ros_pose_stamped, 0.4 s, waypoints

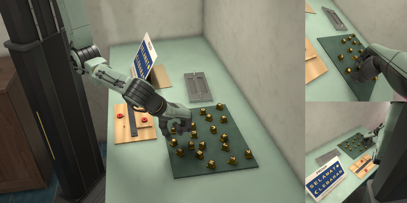R 473 -32 68, 0 0 -100, 52 86 0, 14, tips 19 33 149, 21 79 150, 8 53 89, -13 48 80. Base. Camera 847 -740 757, -45 70 -56, 87 49 -8
pose: {position: {x: 0.4729, y: -0.0319, z: 0.0675}, orientation: {x: -0.269, y: -0.963, z: 0.000, w: 0.001}}
gripper: {position: 0.0140}
thumb: {thumb_x: 0.0192, thumb_y: 0.0330, thumb_z: 0.1485}
index: {index_x: 0.0208, index_y: 0.0794, index_z: 0.1496}
middle: {middle_x: 0.0080, middle_y: 0.0527, middle_z: 0.0894}
ring: {ring_x: -0.0134, ring_y: 0.0484, ring_z: 0.0799}
base: {forward: 0.0000, left: 0.0000, turn_left: 0.000}

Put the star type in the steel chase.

pose: {position: {x: 0.4679, y: -0.0286, z: 0.0586}, orientation: {x: -0.270, y: -0.963, z: 0.000, w: 0.001}}
gripper: {position: 0.0138}
thumb: {thumb_x: 0.0193, thumb_y: 0.0328, thumb_z: 0.1485}
index: {index_x: 0.0207, index_y: 0.0796, index_z: 0.1496}
middle: {middle_x: 0.0080, middle_y: 0.0527, middle_z: 0.0892}
ring: {ring_x: -0.0134, ring_y: 0.0484, ring_z: 0.0804}
